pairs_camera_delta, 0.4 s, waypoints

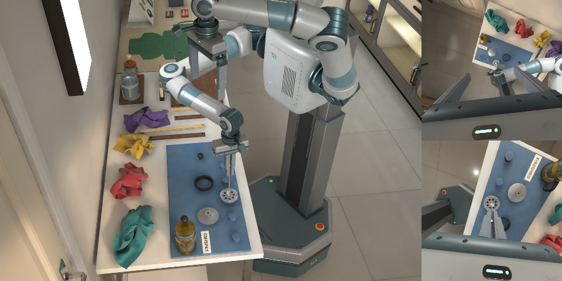R 73 123 1669, 1 75 67, -95 21 -22, 5. L -10 -168 1280, 1 74 67, -56 -55 62, 128. Base. Camera 1377, -1 -74 -67

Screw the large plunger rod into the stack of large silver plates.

R: position x=+1 y=+7 z=+6 grip=-5 | L: position x=+0 y=+0 z=+0 | base forward=+0 left=+0 turn_left=+0.0
